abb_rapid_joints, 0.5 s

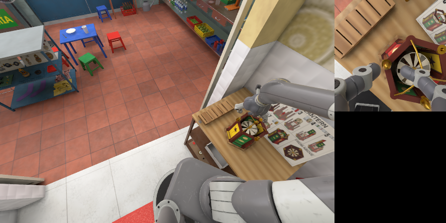R joints 69 40 74 125 127 -50 -38, 569 -70 264, 27 -4 -96, 12 -99 7, 31, tips 0 -28 175, 30 103 172, 0 27 177, -30 103 172. Torso joints 860. Base. Camera 22 184 926, 47 22 -86, 41 -91 0
MoveAbsJ [68.7,40.5,73.7,124.8,127.0,-50.5,-38.0], vmax, fine, tool0;
g_MoveTo 30.9;
Set_thumb [0.0,-27.6,175.3];
Set_index [30.3,103.0,171.9];
Set_middle [0.0,26.6,177.5];
Set_ring [-30.3,103.3,171.7];
Set_torso [859.6];
Set_base [0.0,0.0,0.0];

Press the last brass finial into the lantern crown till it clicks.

MoveAbsJ [62.9,52.0,73.9,108.9,133.2,-64.6,-60.9], vmax, fine, tool0;
g_MoveTo 44.6;
Set_thumb [0.0,-35.2,175.7];
Set_index [30.3,124.1,157.8];
Set_middle [0.0,31.9,177.9];
Set_ring [-30.3,123.7,157.9];
